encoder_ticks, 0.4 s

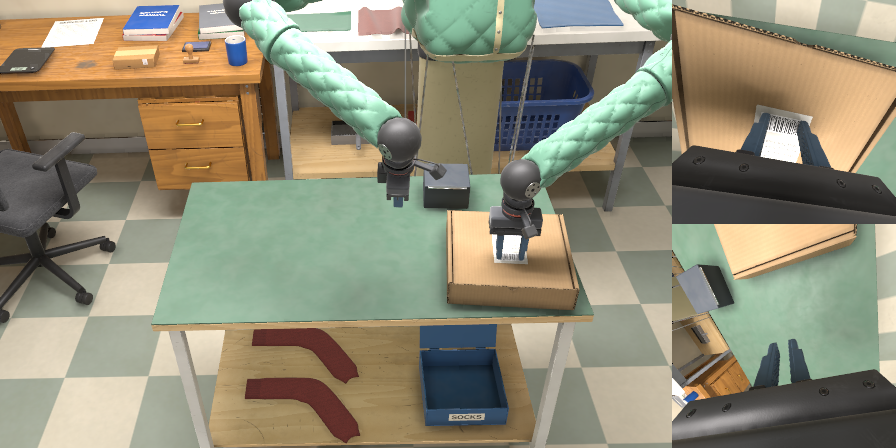R joints 98 43 -113 91 -70 85 -41, 786 -265 221, -34 3 -94, 94 -10 -34, 14. L joints 88 20 -114 86 -90 65 -119, 819 -7 78, 0 0 -100, -10 -100 0, 40. Torso joints 784. Base. Camera 2058 -354 1165, -78 -3 -62, -1 100 -4
3163,2538,758,3088,1257,3011,1583,14,3052,2275,751,3024,1021,2790,690,40,784,0,0,2048

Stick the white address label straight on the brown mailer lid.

3163,2538,758,3089,1256,3010,1583,14,3068,2277,749,3033,1031,2793,693,40,785,0,0,2048
